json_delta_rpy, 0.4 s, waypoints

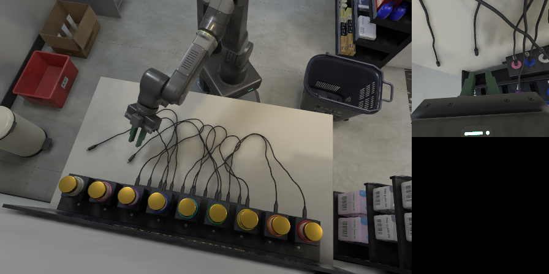R 308 -576 101, 33 -63 -70, 89 45 1, 21. Base. Camera 662 -495 882, -30 17 -94, 47 88 1

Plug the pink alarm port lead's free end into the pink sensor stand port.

{"arm": {"position": {"x": 5.8, "y": -28.4, "z": -35.9}, "rotation": {"roll": 0.1, "pitch": 0.2, "yaw": -1.6}}, "base": {"forward": 0.2, "left": -0.1, "turn_left": 0.0}}
